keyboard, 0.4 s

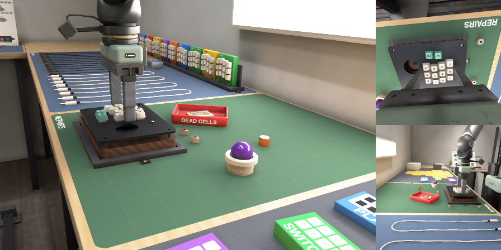R -118 183 597, 0 100 0, -46 0 89, 75. Base. Camera 235, 1 34 94, 100 -3 0

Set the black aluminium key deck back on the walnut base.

> f9 x10
